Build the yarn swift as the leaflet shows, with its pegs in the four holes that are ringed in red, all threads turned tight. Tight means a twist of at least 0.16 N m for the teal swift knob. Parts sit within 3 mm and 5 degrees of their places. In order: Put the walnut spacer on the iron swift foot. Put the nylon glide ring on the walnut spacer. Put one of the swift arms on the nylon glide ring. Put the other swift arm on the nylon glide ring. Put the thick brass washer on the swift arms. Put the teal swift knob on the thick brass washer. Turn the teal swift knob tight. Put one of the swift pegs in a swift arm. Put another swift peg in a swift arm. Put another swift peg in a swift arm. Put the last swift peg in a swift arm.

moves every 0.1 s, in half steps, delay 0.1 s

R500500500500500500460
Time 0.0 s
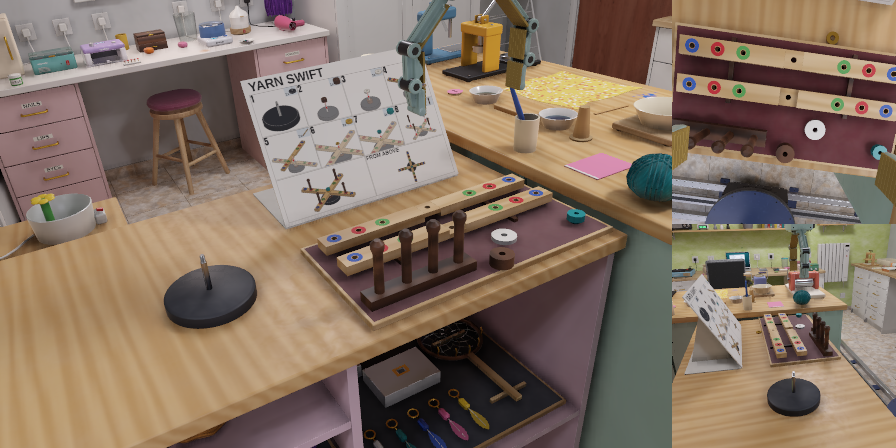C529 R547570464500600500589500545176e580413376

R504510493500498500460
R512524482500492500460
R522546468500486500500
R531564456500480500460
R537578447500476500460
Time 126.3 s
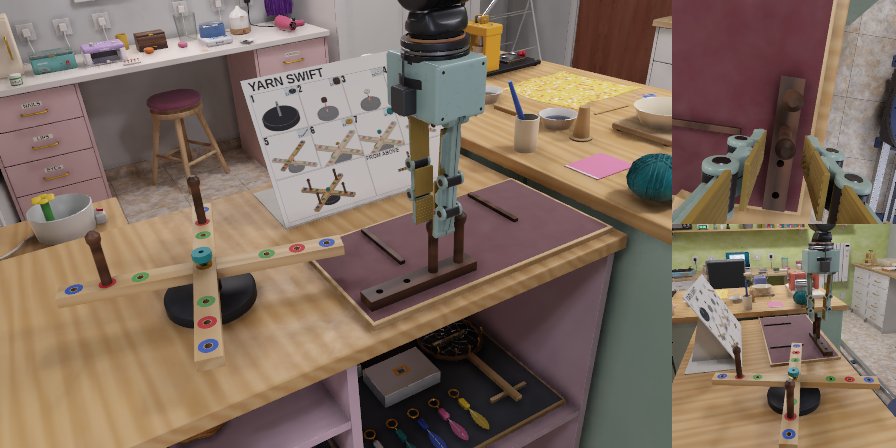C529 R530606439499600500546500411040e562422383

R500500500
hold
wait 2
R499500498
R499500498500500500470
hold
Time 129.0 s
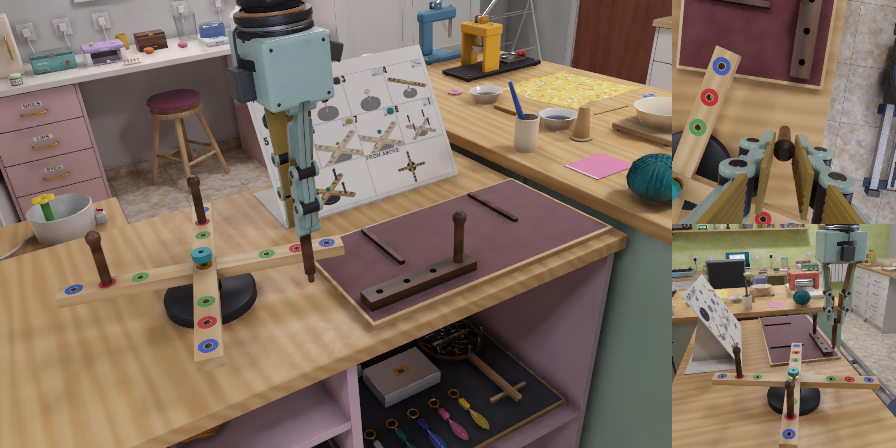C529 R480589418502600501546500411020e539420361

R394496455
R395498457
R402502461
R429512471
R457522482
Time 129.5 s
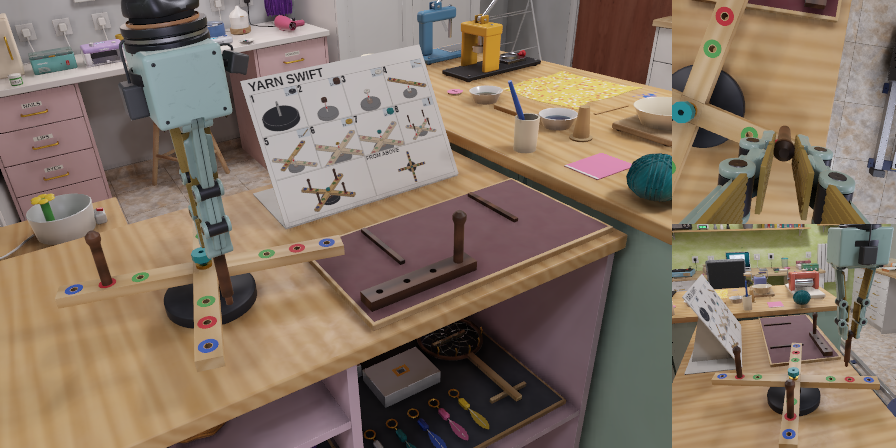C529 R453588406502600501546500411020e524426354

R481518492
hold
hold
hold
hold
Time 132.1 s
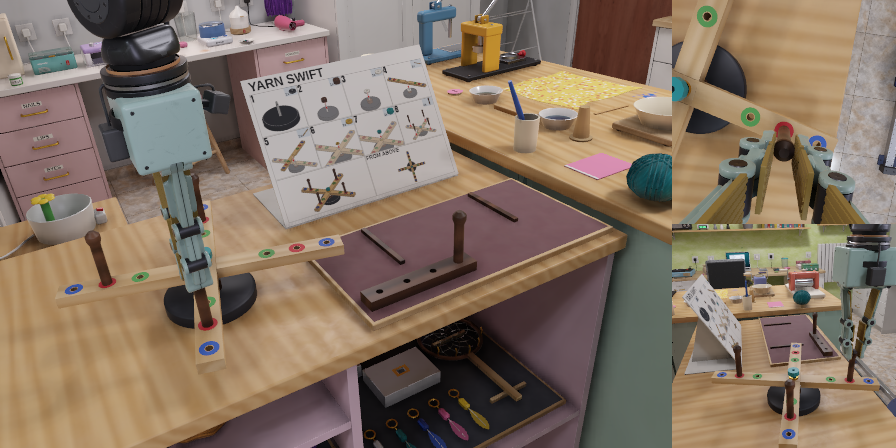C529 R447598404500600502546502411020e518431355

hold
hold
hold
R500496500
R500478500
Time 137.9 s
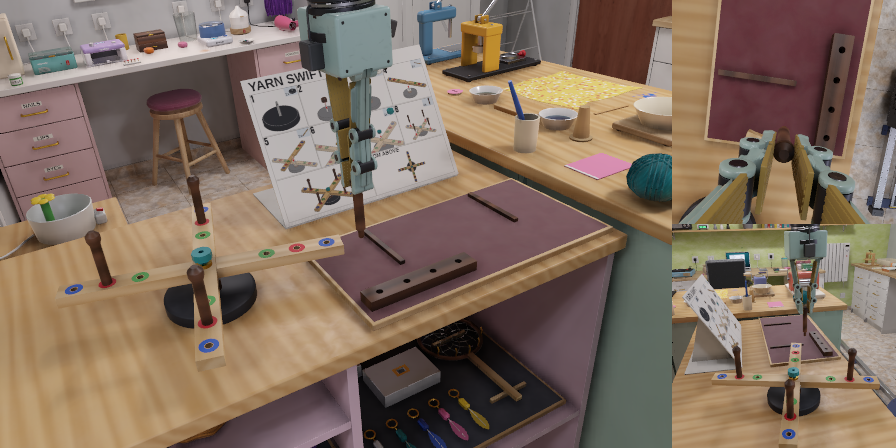C529 R499589447502600499546499411019e549425378

R395500508
R422512507
R454522504
R479518501
R494506501
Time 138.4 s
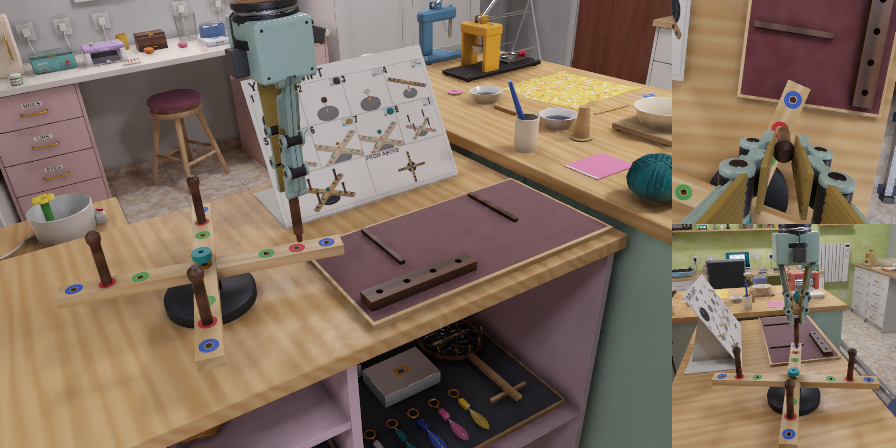C529 R477591448502600499546499411019e536433379

hold
hold
R502506500
R504512501
R503516503
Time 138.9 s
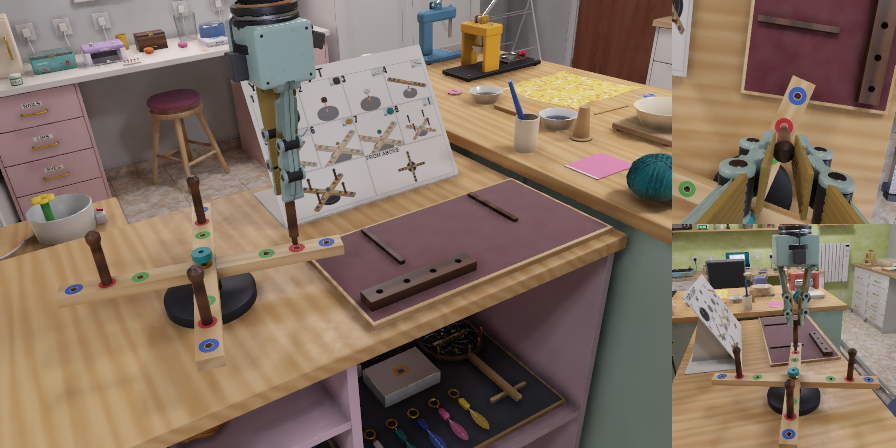C529 R476592449500600500546500411019e536433379

R502516500500500502500
R504516501499500506500
R508518502498500508500
R508520502498500508500
R506522501499500506500
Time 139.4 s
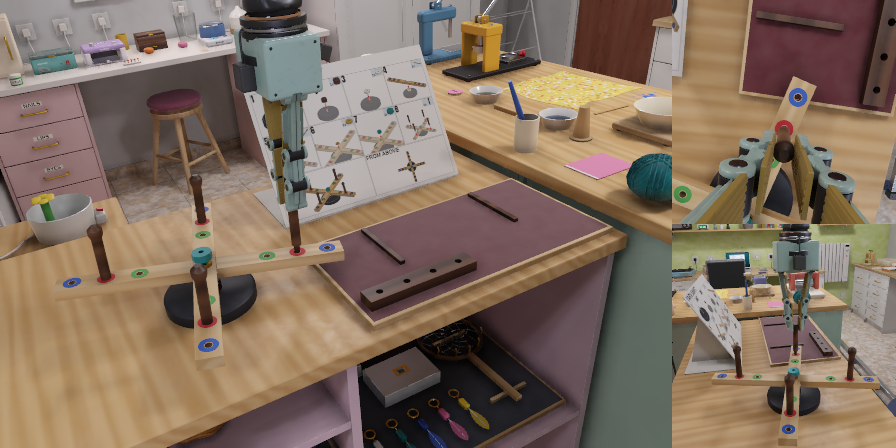C529 R477596449497600499546501411019e537434381

R504522501499500504500
R502522500
R500522500
R500520500500500500500
hold
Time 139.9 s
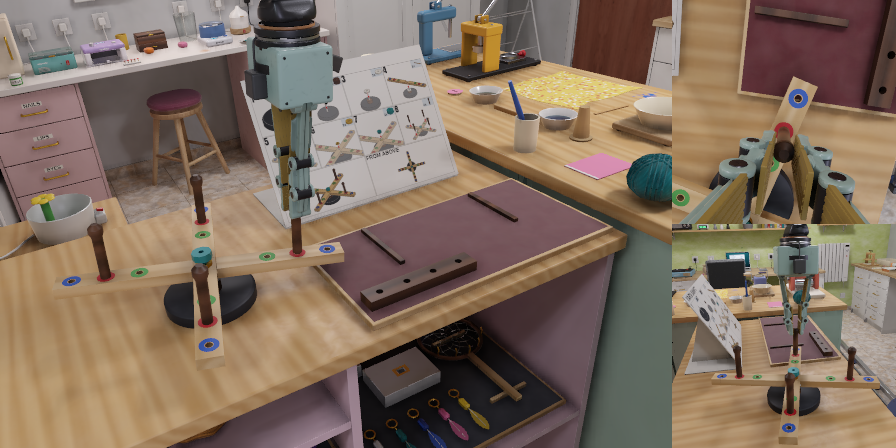C529 R478600449493600499546502411019e538435383

hold
R498502500501500496500
R496492499501500494500
R493488496502500492500
R490486498502500490521
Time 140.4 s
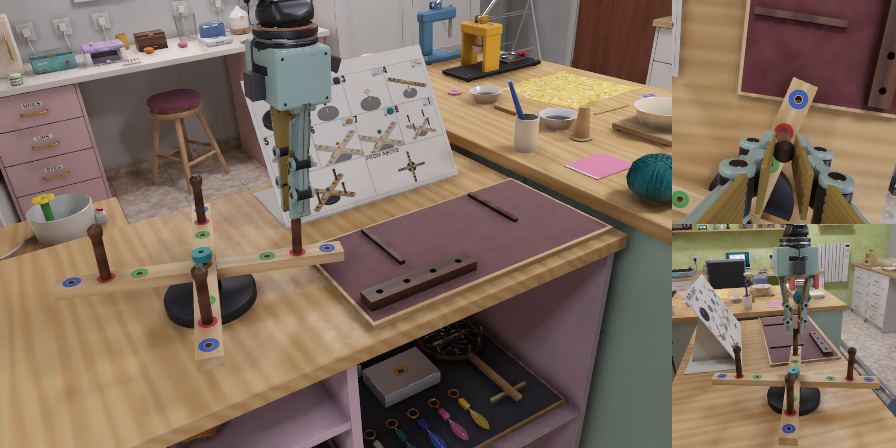C529 R478599449495600499546501411019e538435383

hold
R498498500
R500498500500500500500
R498496500
R500484500
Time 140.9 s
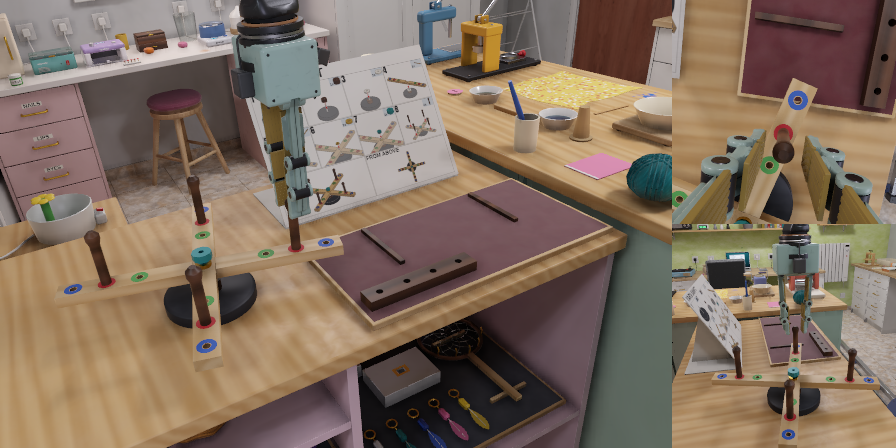C529 R477597449499600500546500411041e535435382

R502466500500500500540
R510442500
R525434500
R553438500
R578452502
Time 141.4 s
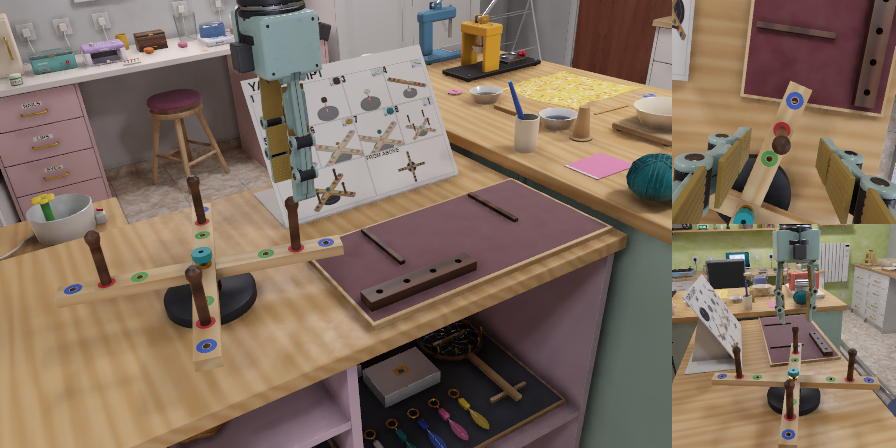C529 R479587449499600500546500411078e540430378

R594462503499500498500
R596466502
R592468501
R586470502
R566478501
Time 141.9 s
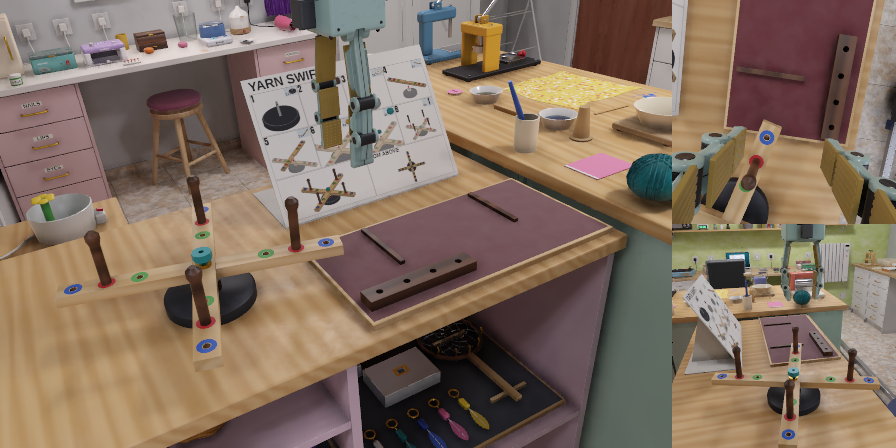C529 R502576449499600500546501411081e556418373

R543486502
R520496501
hold
hold
hold
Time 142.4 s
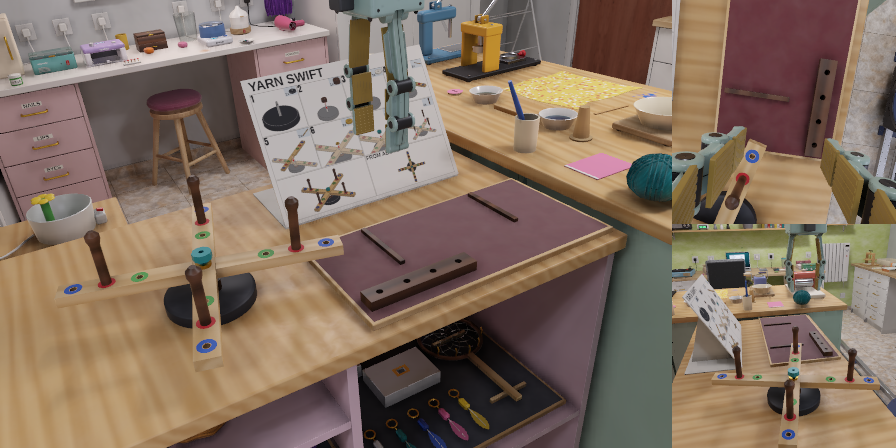C529 R512572449499600500546500411081e562415371

R500500500
hold
hold
hold
hold
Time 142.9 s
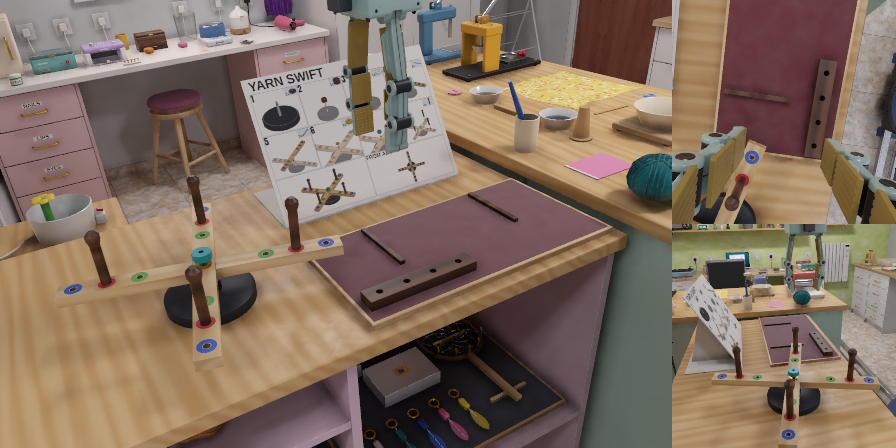C529 R512572449500600500546500411081e562415371

hold
hold
hold
hold
hold
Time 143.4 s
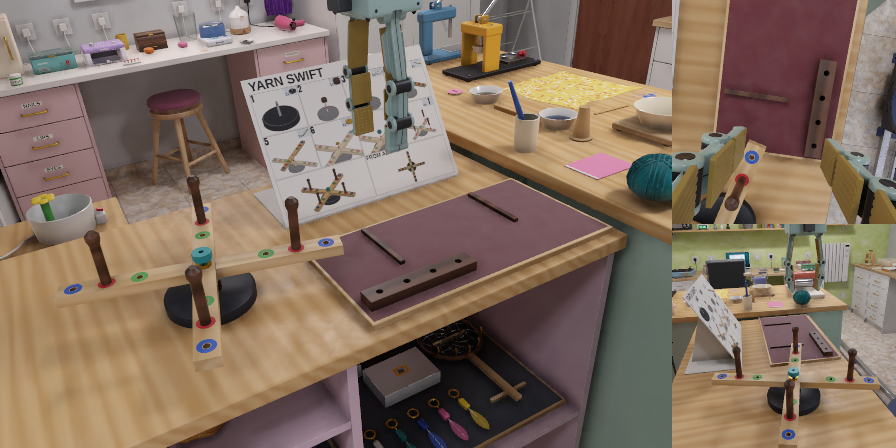C529 R512573449500600500546500411081e562415371

done
